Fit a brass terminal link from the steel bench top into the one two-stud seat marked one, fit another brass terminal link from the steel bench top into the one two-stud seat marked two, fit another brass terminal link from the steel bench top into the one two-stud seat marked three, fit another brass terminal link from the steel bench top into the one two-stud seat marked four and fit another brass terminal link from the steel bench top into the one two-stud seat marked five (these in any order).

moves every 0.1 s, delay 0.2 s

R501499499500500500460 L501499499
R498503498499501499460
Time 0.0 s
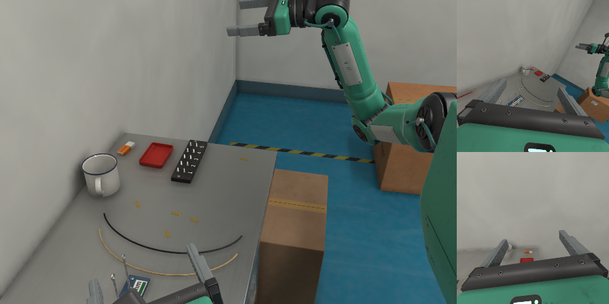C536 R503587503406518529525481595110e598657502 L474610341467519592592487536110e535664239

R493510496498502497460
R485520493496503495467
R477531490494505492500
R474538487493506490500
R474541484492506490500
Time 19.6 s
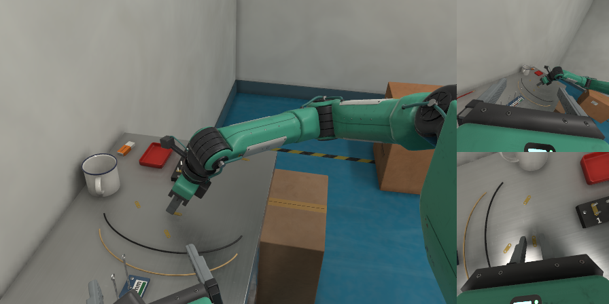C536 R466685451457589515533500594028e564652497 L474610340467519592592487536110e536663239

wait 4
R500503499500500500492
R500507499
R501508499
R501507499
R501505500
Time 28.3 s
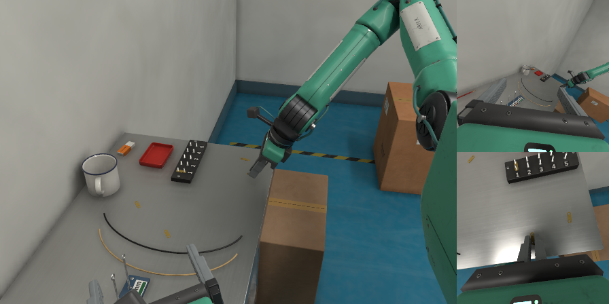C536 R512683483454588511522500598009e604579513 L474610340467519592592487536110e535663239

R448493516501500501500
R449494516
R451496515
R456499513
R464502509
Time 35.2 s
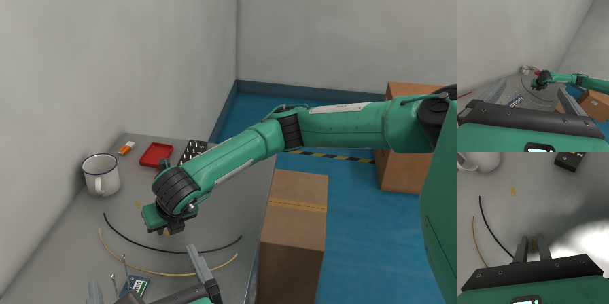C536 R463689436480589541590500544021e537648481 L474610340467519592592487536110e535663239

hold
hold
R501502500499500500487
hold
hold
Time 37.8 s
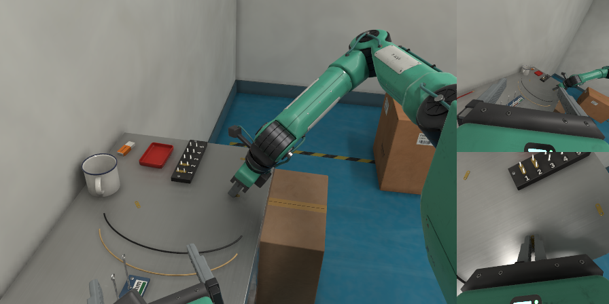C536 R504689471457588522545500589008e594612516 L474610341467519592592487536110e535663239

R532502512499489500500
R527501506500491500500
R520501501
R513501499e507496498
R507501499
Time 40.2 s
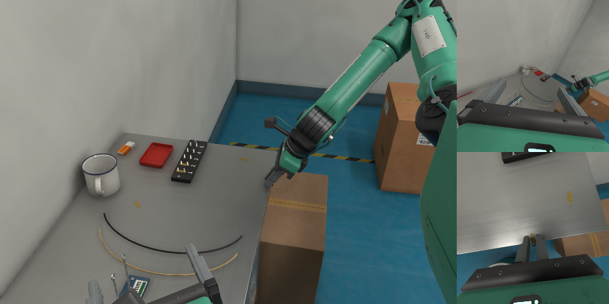C536 R525690479453588511523500597014e617590514 L474610341467519592592487536110e535663239

hold
R500499499500499500493
hold
R501499499500500500500
hold
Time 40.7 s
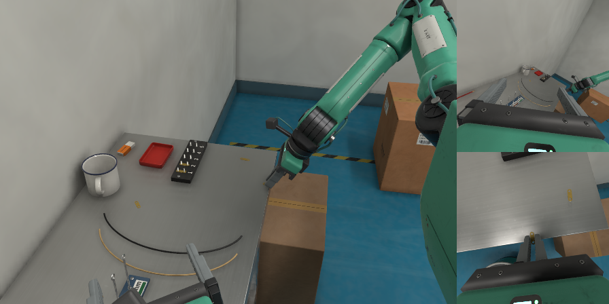C536 R526690479453588510522500598009e617590514 L474610341467519592592487536110e535663239

hold
R501499499500500500497
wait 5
R501499498
hold
hold
hold
R498493501
R494486503
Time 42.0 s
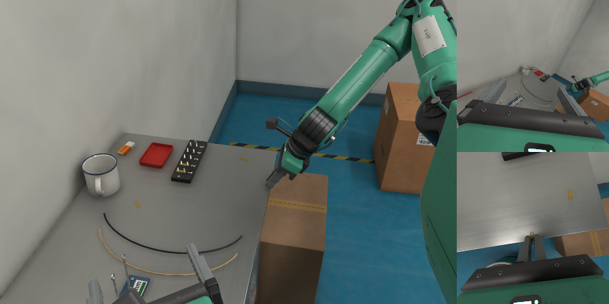C536 R526690479453588510522500598009e617590514 L474610341467519592592487536110e535663239

R481484508
R468486514
R459490518
R457492519
R457493519
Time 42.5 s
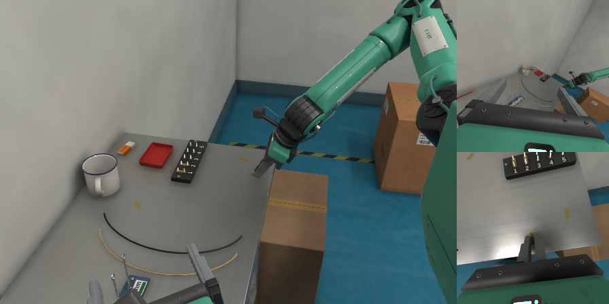C536 R516684484453588510522500598009e616591515 L474610341467519592592487536110e535663239

R457493519
R457494519501500501500
R457495519
R458497518
R460498517
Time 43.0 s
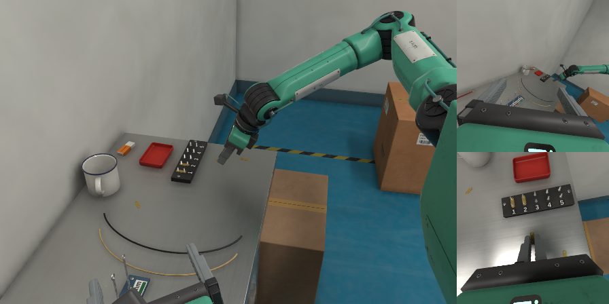C536 R492681494453588510522500598009e603603517 L474610341467519592592487536110e535663239

R466500514
R473502511
R483502508
R490501505
R496500502
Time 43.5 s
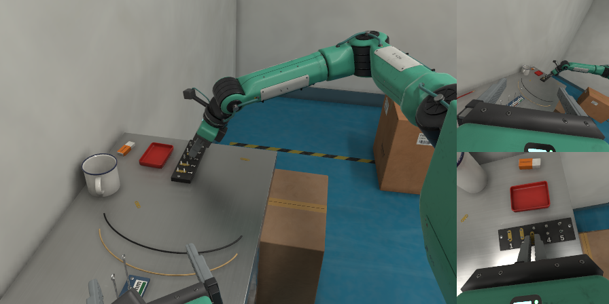C536 R474682502454588510522500598009e590615515 L474610341467519592592487536110e535663239

hold
hold
R501499499
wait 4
R500499499
R500499500500501500500
R500500501
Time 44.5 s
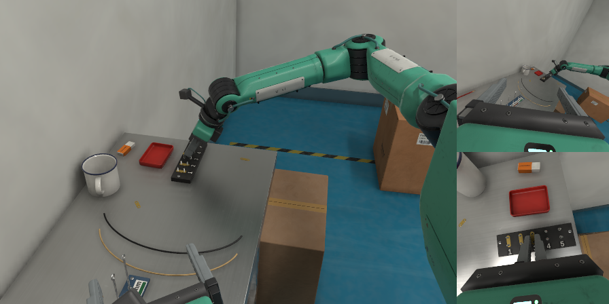C536 R472683504453588511522500598009e587617515 L474610341467519592592487536110e535663239

R500500500
R501501499
R501502499
R501503499
R501503499
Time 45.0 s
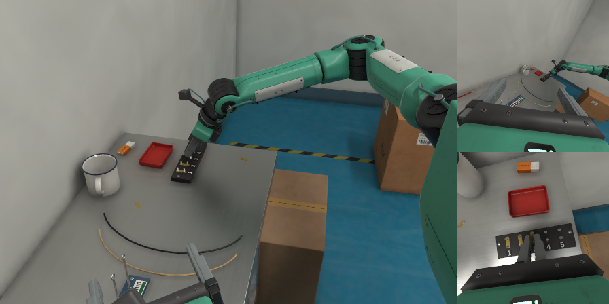C536 R471683504453588511523500597009e587617515 L474610341467519592592487536110e535663239

R501503499
R501503499
R501502499
hold
hold
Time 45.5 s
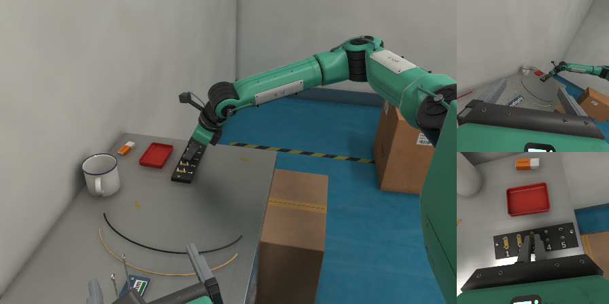C536 R471686504453588511523500597009e587618515 L474610341467519592592487536110e535663239

R501500500500500500508
R501499500
R501499500
hold
hold
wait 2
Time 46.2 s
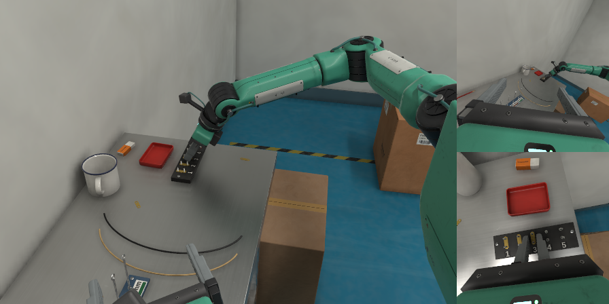C536 R471686504453588511523500597016e587618515 L474610341467519592592487536110e535663239

R501491499500500500512
R499483497500501500500
R492477487500507500500e488501498
R485476476500514500500
R478483468501518500500
R475492463501520500500
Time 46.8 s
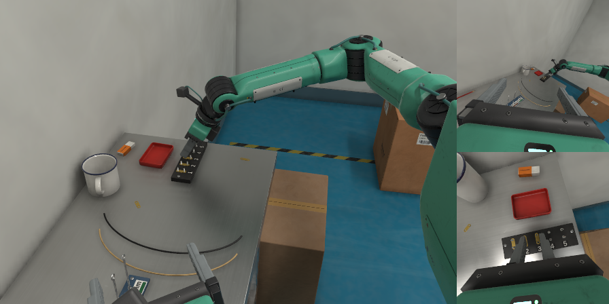C536 R469679501454588514530501595028e585617515 L474610341467519592592487536110e535663239

R474498461501521500500
R474499461501521500500
R475500461501520500500
R475502461500520501500
R476505462500520501500
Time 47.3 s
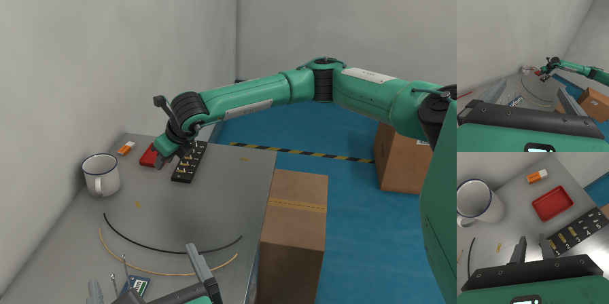C536 R455676481463588531563500578028e562628506 L474610341467519592592487536110e535663239

R478509465501519500500
R482513471501516500500
R488515480501513500500
R494513489500508500500
R497510494500504500500
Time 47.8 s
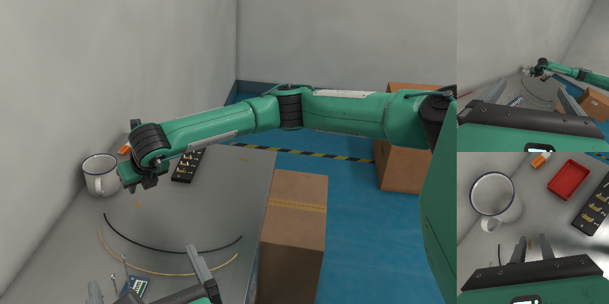C536 R443681463475587542585500552028e539638488 L474610340467519592592487536110e535663239

R500505498
hold
hold
hold
hold
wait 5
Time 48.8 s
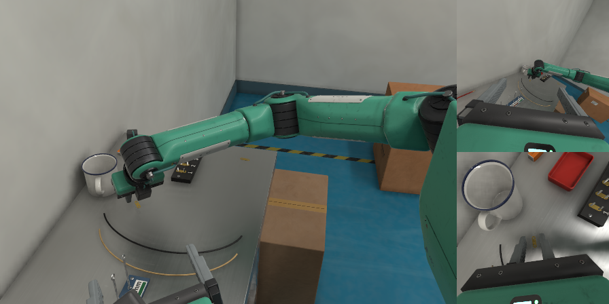C536 R441685461477587544588500547028e535640483 L474610340467519592592487536110e535663239

hold
R501502500500500501492
R502506500
R502508500500501500500
R501506500
R500505499
R501504500
hold
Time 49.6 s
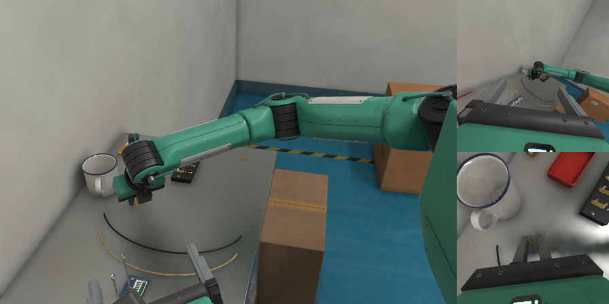C536 R442689461477587544589500546020e536641483 L474610341467519592592487536110e535663239

hold
R501501500500500500487
hold
hold
hold
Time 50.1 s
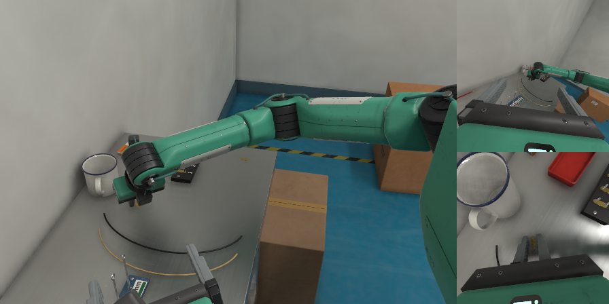C536 R442689461477587544589500546009e536642483 L474610340467519592592487536110e535663239

R501501501500500500497
R502501501500500500504
hold
R501501500
hold
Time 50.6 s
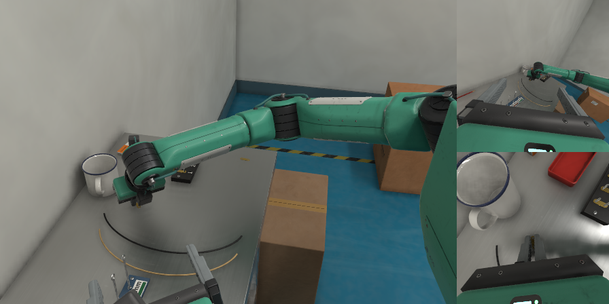C536 R442689461477587544589500547008e536642483 L474610340467519592592487536110e535663239

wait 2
R508501502500498500500
R517502504500495500500e512497513
R528501506499491499500
R537501508499489499500
R542501509499488500500
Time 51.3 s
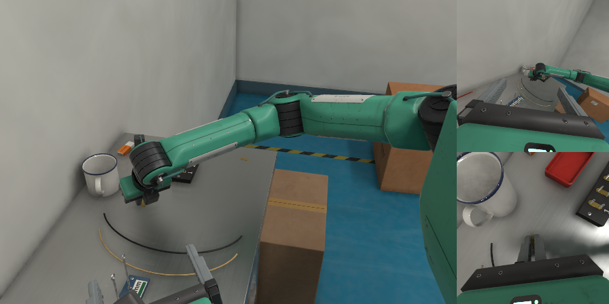C536 R446689462474587543586500551008e538641486 L474610340467519592592487536110e535663239

R544501509500487500500
R544501509500487499500
R544501509499487499500
R543501509499487499500
R543501509499486499500
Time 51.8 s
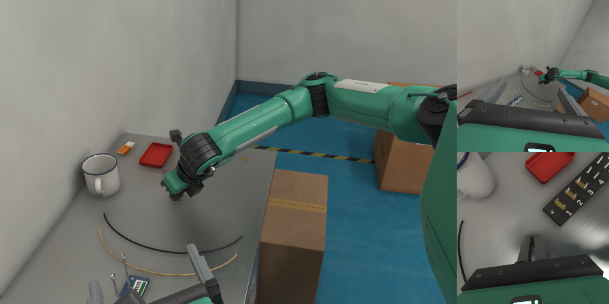C536 R468689466466587536572500569008e559636501 L474610340467519592592487536110e536663239

R544501509500486499500
R544501509500487500500
R543501508499487500500
R543501508499487499500
R544501508499487499500
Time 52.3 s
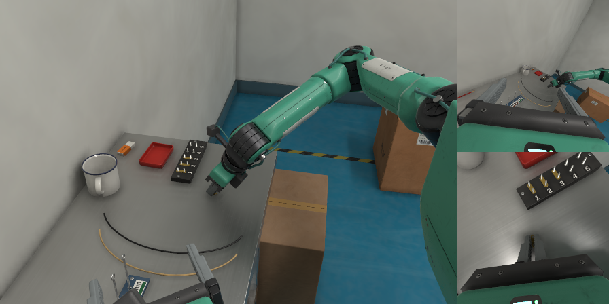C536 R490689471458587526553500585008e582624513 L474610341467519592592487536110e535663239

R543501507499487500500
R542501505500487500500
R538501502500488499500
R533501500499490499500
R526500499499493500500e519480497
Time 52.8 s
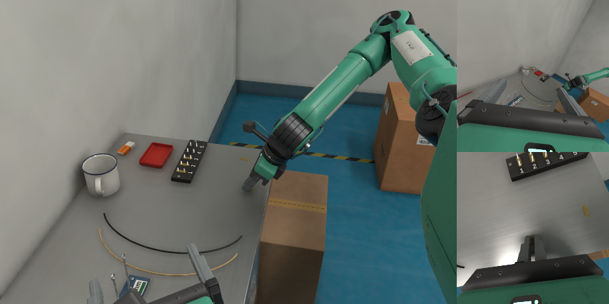C536 R515689475453587514528499596008e607599516 L474610341467519592592487536110e535663239

R518500499
R511500498500499500500
R506500498
hold
R501500500
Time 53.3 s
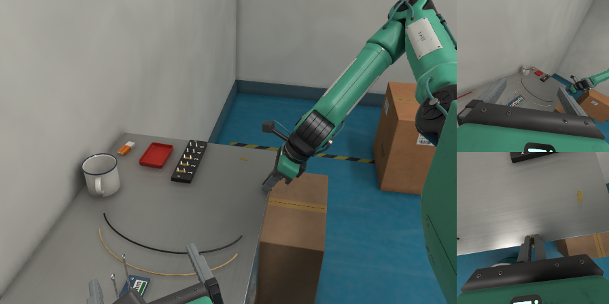C536 R523690474453587511522500598008e613592515 L474610341467519592592487536110e535663239

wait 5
R500500500500500500510
R500500500500500500506
hold
hold
R501499500
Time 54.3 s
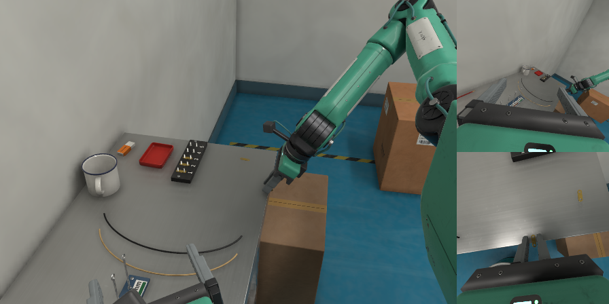C536 R524690474453587511522500598015e613592515 L474610341467519592592487536110e535663239

R504499499
R505499499
R503500499
R502501499
hold
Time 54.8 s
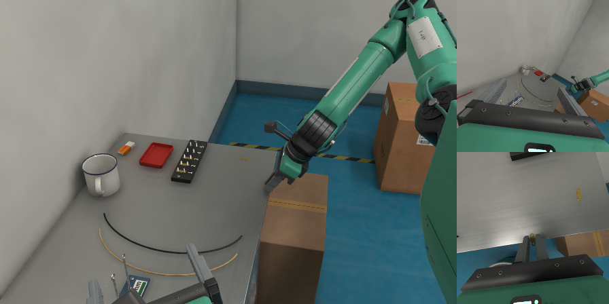C536 R525690474453587510522500598014e614591515 L474610341467519592592487536110e535663239

hold
R501499499500500500493
hold
hold
hold
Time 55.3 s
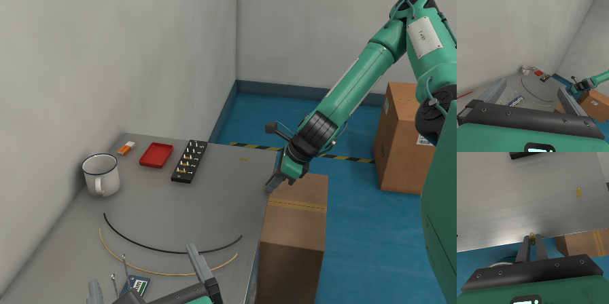C536 R525690474453587510522500598008e613591515 L474610341467519592592487536110e535663239

R500499500500500500497
R500499500500500500504
R501499499
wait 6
R500499499
hold
R501499499
R501499499
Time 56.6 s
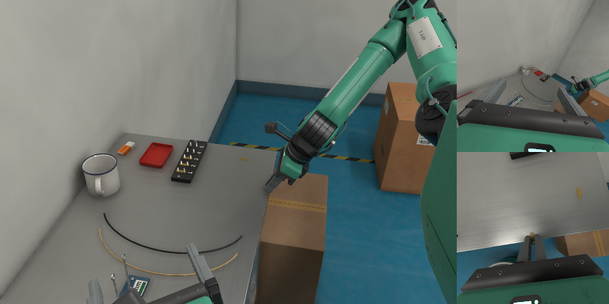C536 R525690474453588510522500598009e613591515 L474610341467519592592487536110e535663239

hold
R500498499
R498492501
R494486504
R482484513
R469486522
R460490528
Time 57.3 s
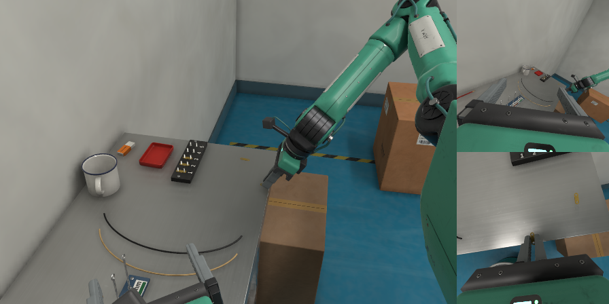C536 R523686476453588510522500598009e614590515 L474610341467519592592487536110e535663239

R458493529
R459493529501500501500
R460493529
R459494529
R459495529
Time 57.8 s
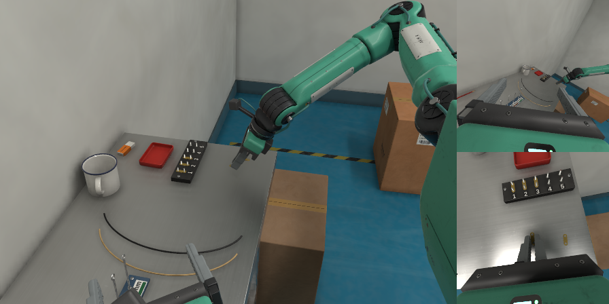C536 R501682491453588510522500598009e608597516 L474610341467519592592487536110e535663239

R459496528
R462498527
R468500523
R474502518
R482503512
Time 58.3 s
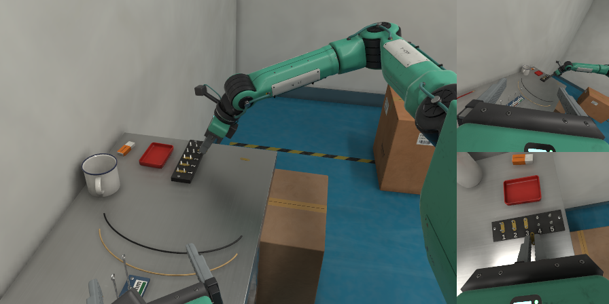C536 R478681508453588510522500598009e594612516 L474610341467519592592487536110e536663239

R489502507
R496500503
hold
hold
hold
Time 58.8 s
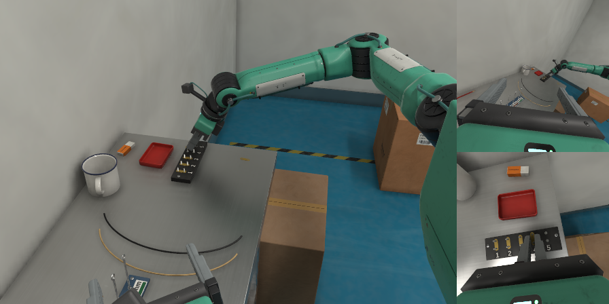C536 R473683512453588511522500598009e589616515 L474610341467519592592487536110e536663239

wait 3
R501499499
R501500499
R501501499
R501501499
R501501499
R501502499
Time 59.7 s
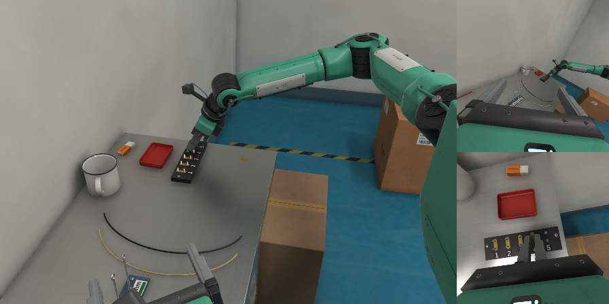C536 R473683512453588511522500598009e589616515 L474610341467519592592487536110e536663239

R501503500
R501503500
R501503499
R501503499
R501502499
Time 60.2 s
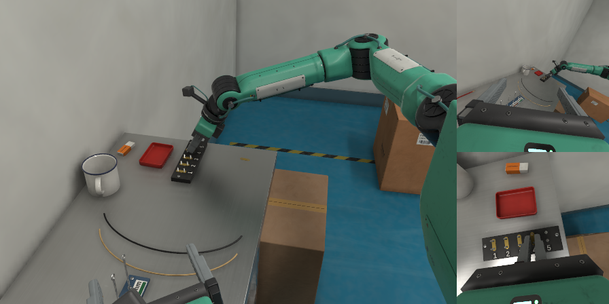C536 R473685511453588511522500598009e589617515 L474610341467519592592487536110e536663239

hold
hold
R501500499500500500510
R501499499500500500507
hold
R501499500
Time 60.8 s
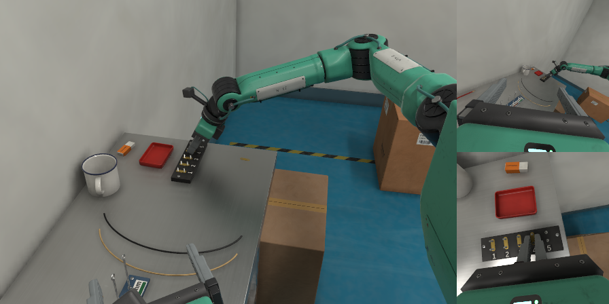C536 R473686511453587511522500598018e589617515 L474610341467519592592487536110e536663239

hold
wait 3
R501491500500500500513
R504482499
R518476497500502500500
R535476495500503499500
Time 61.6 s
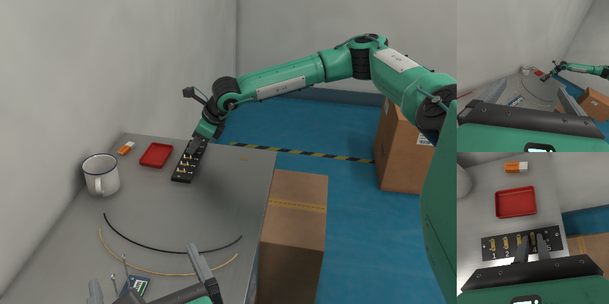C536 R473685512453588511522500598028e589616515 L474610341467519592592487536110e535663239

R546484495500504499500
R551495494500504498500
R552504494499504498500
R549509494499504498500e528471496
R540514495499503499500e519481496
